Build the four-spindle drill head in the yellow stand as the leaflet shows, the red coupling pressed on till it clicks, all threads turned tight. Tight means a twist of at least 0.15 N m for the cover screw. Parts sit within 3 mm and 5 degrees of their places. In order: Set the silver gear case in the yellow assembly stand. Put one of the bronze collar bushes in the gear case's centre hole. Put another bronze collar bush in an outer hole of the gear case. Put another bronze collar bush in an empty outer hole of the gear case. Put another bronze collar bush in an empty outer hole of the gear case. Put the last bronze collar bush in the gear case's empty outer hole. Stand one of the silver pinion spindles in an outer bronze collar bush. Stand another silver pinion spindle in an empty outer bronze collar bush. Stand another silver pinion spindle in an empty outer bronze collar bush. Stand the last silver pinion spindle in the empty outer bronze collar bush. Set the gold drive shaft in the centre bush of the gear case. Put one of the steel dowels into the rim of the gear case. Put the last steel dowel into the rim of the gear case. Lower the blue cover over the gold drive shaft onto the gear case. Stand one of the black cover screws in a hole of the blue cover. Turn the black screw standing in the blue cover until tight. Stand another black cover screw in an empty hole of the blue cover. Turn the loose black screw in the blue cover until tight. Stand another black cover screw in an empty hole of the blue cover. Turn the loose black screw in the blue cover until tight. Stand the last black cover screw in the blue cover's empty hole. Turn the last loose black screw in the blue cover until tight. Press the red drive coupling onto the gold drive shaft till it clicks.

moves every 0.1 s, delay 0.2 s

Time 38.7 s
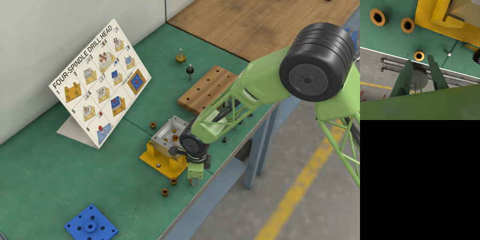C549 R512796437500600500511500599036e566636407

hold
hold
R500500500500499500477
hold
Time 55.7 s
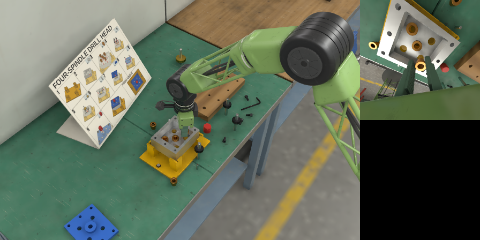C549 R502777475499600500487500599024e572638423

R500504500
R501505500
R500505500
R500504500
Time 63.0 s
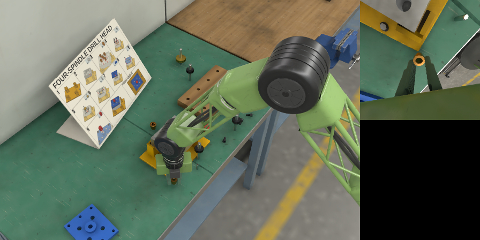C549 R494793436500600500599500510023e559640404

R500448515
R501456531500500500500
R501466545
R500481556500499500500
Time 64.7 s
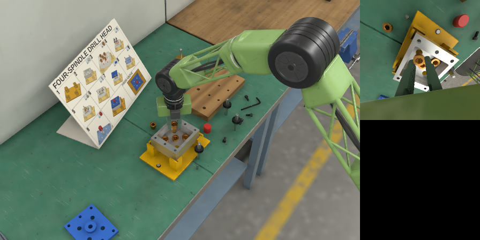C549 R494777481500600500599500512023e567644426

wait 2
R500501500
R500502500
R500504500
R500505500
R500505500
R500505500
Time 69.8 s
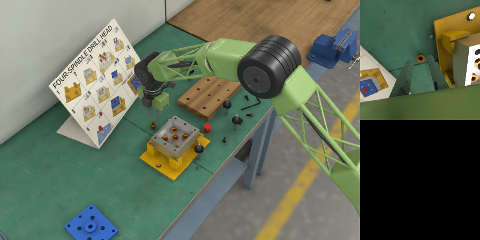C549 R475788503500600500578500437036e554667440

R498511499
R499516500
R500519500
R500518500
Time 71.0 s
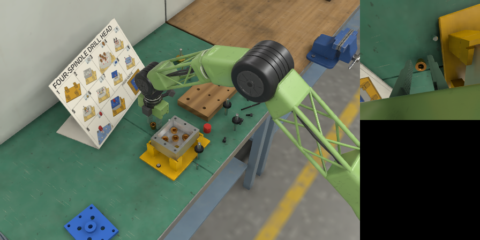C549 R475798502500600500578500437025e551673442

hold
hold
hold
hold
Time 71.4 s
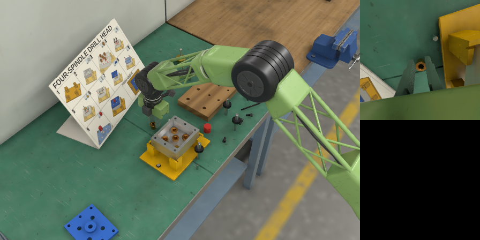C549 R475798503500600500578500437024e551673442

R500496500
R500490500
R500477500
R501465499500499500500
R503455495500497500500
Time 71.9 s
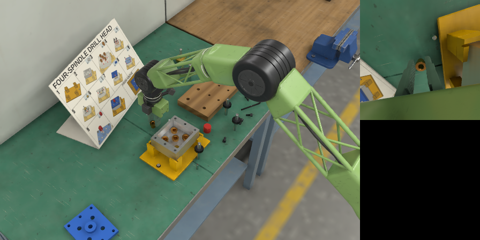C549 R475793503500600500578500437024e553670441

R506452489500493500500
R513459478500486500500
R520469466500478500500
R525482456500472500500
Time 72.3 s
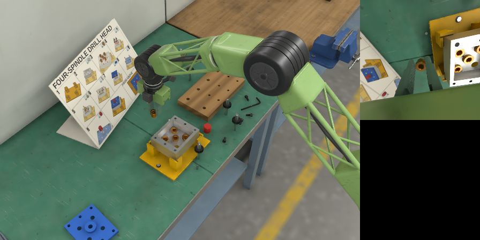C549 R477776499500600500583500444024e557661437

R529493452500469499500
R528500453499469499500
R525504457499472499500
R519512469500479499500
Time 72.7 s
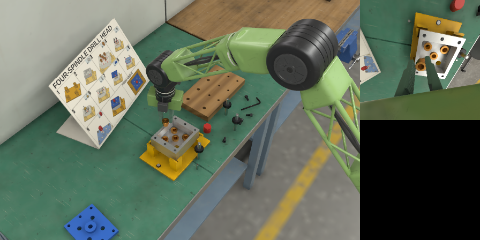C549 R489769480499600501599501484024e566644424

R512519480500487500500
R505518490499494500500
R501511497
R500505500
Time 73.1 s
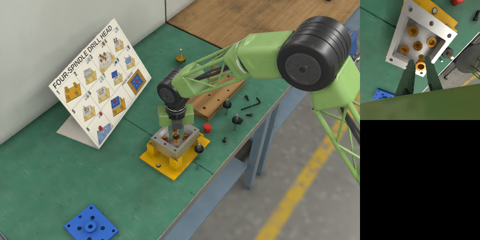C549 R496776467500600500599500512024e569638418

hold
R500500500500499500500
R500500500
hold
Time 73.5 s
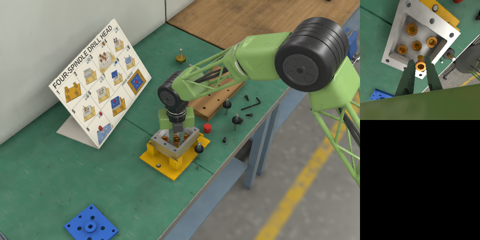C549 R496777467500600500599500513024e569639418

hold
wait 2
R500501500
R500502500500501500500
R500503500
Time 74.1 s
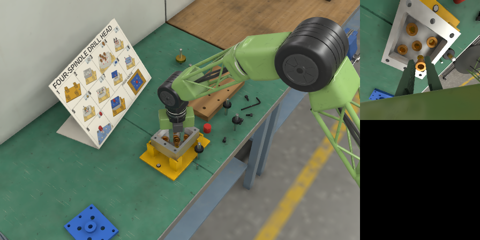C549 R496777467500600500599500513024e569639418

R500504500
R500504500
R500504500
R500504500
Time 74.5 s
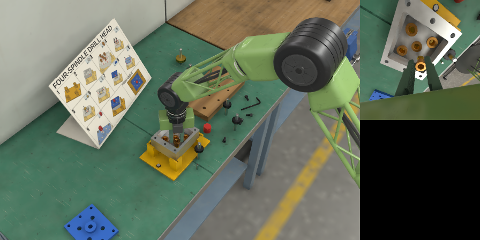C549 R496779467500600500599500512024e568639418

R500505500
R500505500
R500504500
R500504501
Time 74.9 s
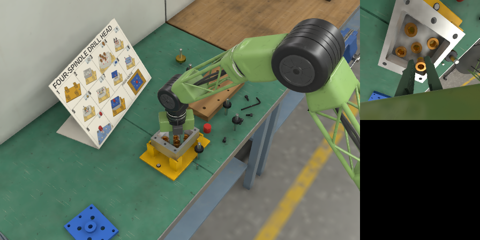C549 R496781467500600500599500512024e567641419

R500505501
R500505500
R500505500
R500505500
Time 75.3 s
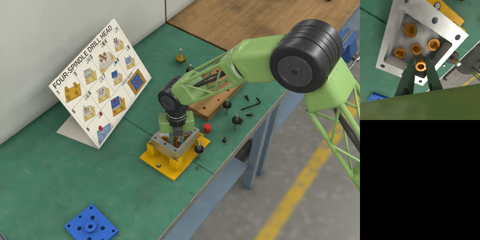C549 R496783467500600500599500512024e566641420

R500505500
R500503500
R500502500
hold
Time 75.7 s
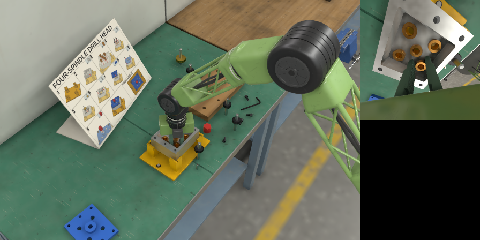C549 R496785467500600500599500512024e566642420

R500501500500500500510
R500500500500500500503
hold
R500500500
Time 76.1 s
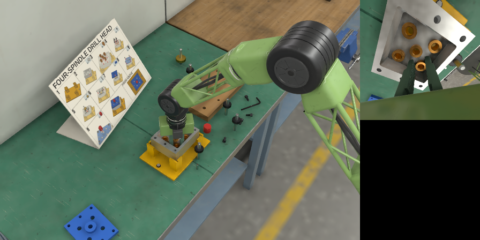C549 R496786467500600500599500512026e565643420

hold
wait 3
R500496500
R500491500
R500481500
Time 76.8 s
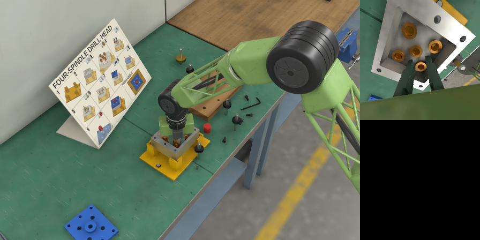C549 R496785467500600500599500512027e566642420

R501475500500499500500
R506476499500496500500
R512484498500493500500
R523492497500487500500
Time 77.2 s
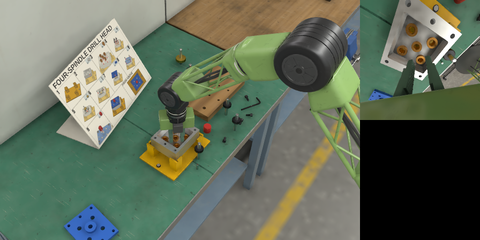C549 R497776467500600500599500515027e570638418

R532497496500481500500
R535500496500479499500
R531501496500481499500
R522500497500488500500
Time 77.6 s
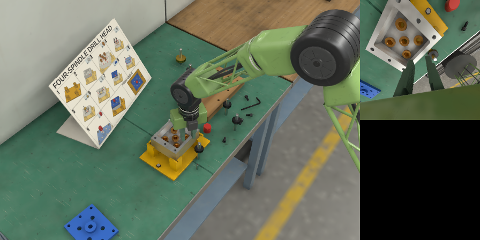C549 R509774466500600500592500539027e578631416

R511499499500494500500
R504500500
hold
R500500500500500500500
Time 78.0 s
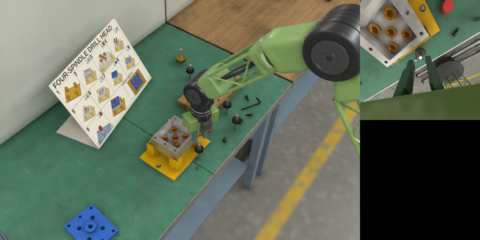C549 R516774465500600500586500551027e581629416

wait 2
R500502500
R501505499
R500510499
R500515500
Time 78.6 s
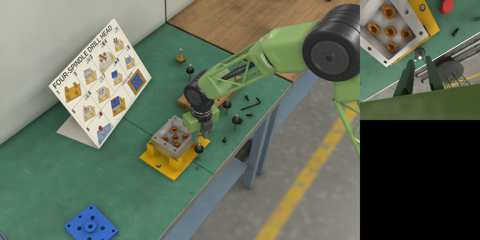C549 R516775465500600500586500551027e581629416

R500519501
R500518500
R500512500
R500506500
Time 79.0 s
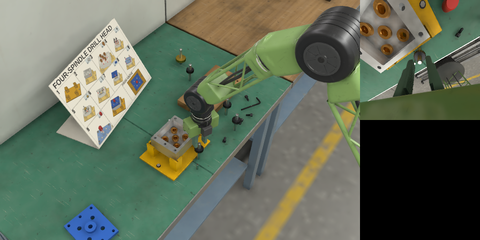C549 R516782465500600500586500551027e578633419

hold
hold
R500500500500500500473
hold
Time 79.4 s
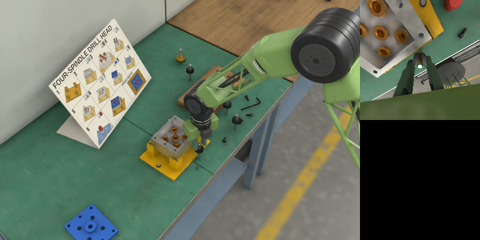C549 R516784465500600500586500551027e577633419

hold
hold
hold
hold
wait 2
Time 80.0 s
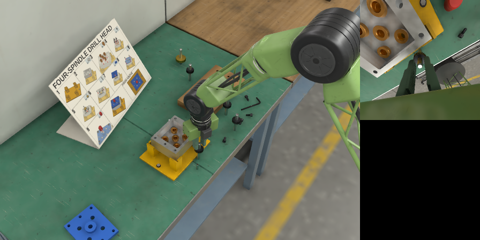C549 R516784465500600500586500551011e577634419

hold
hold
hold
hold
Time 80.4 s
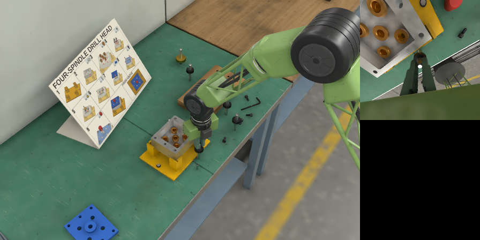C549 R516784465500600500586500551011e577634419

R500497500
R500491500
R500478500
R500466500
R500456500
R499452501
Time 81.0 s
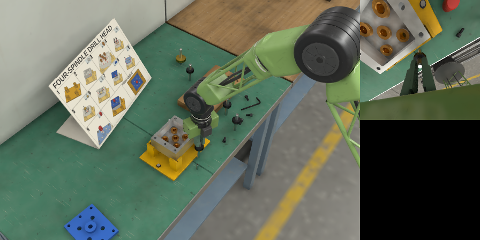C549 R516779465500600500586500551011e579631418

R495455504
R489463510
R481482517
R476500522
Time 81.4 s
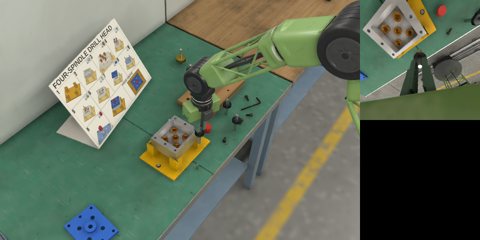C549 R515759466500600500586500551011e587624411

R478517520
R486524514
R493519507
R497511502
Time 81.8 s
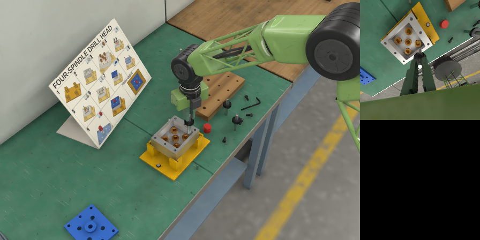C549 R505759474500600500586500551011e580631418

hold
hold
R501500500
hold
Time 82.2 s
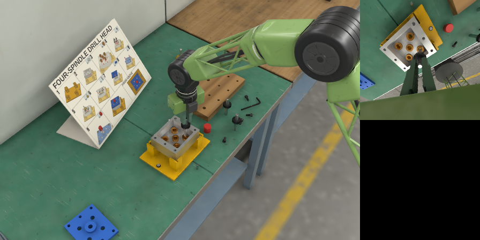C549 R504763476500600500586500551011e578632419

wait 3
R500500500
R500502500
R500504500
R500505501
R500504500
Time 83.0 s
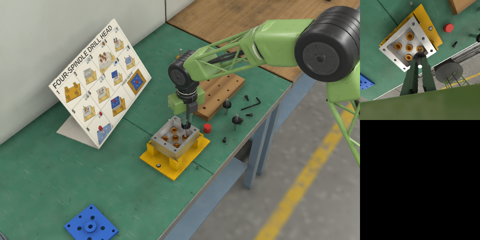C549 R504764476500600500586500551011e578633419

R500504500
R500505500
R500505500
R500505500
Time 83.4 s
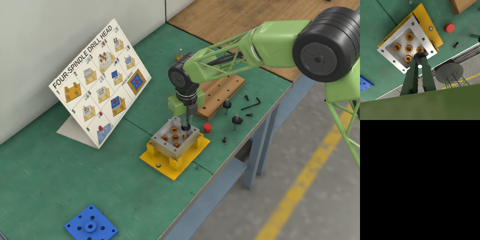C549 R504767476500600500586500551011e577633420

R500504500
R500505500
R501505500
R500505500
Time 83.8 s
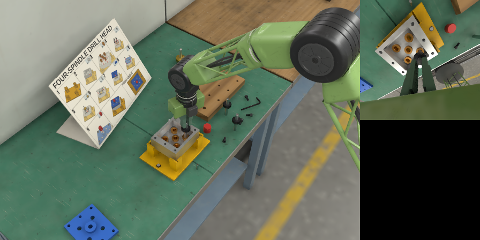C549 R504769476500600500586500551011e576634420

R500505500
R500505500
R500505500
R500504500
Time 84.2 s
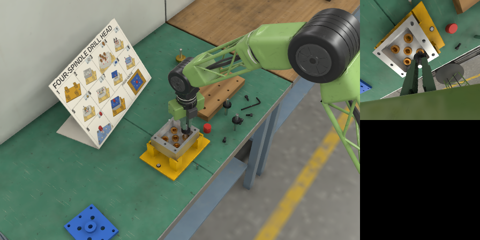C549 R504771476500600500586500551011e576635421

R500504500
R500505500
R500505500
R500504500
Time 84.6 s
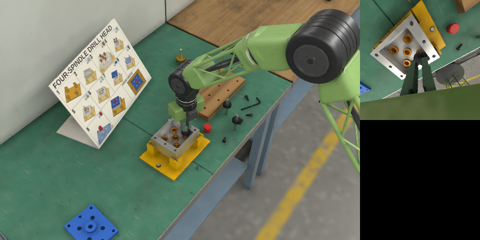C549 R504774476500600500586500551011e575636422

R500504500
R500505500
R500504500
R500504500
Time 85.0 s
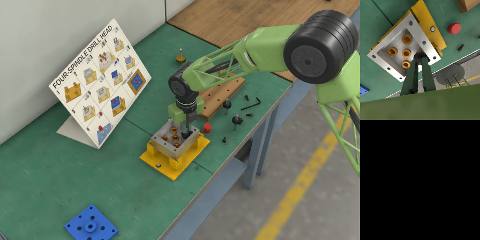C549 R504776476500600500586500551011e574637422

R500504500
R500503500
R500502500
hold
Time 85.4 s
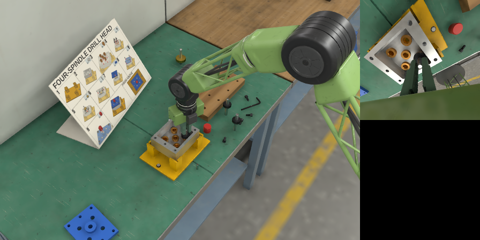C549 R504778476500600500586500551011e573638423

R500501500500500500510
R500501500500500500508
hold
hold
